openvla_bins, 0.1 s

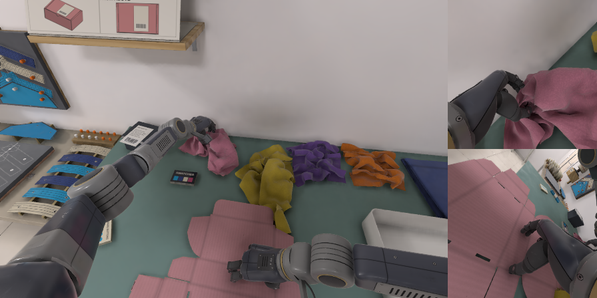R 74 323 543, 1 67 74, -97 -16 16, 83, tips 15 -2 124, 24 96 125, 6 96 125, -10 40 66, -21 39 59. L -64 -51 908, 17 47 87, -42 83 -36, 39, tips 15 -20 125, 24 -74 126, 6 -74 125, -10 -40 66, -22 -39 59. Base. Head 8 42. Camera 1420, 0 -74 -67

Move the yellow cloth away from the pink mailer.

128 128 128 128 128 128 227 128 128 128 128 128 128 128 128 128 128 128 128 128 128 128 127 121 114 124 129 132 180 128 132 128 128 124 128 128 124 128 128 128 128 128 128 128 128 128 128 128 128
